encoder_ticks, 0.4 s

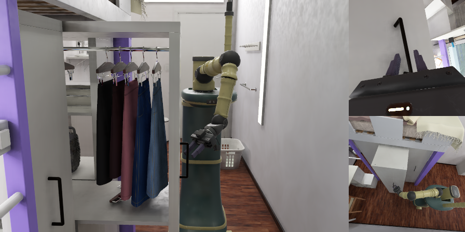R joints -17 71 -16 97 63 -40 -5, 677 -94 951, 59 -62 -51, 73 69 0, 36. Torso joints 848. Camera 1953 -124 1381, -98 -3 -20, -3 100 1
1858,2856,1869,3152,2760,1589,1996,36,848

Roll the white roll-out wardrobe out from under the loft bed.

1874,2865,1863,3126,2752,1600,1990,36,848
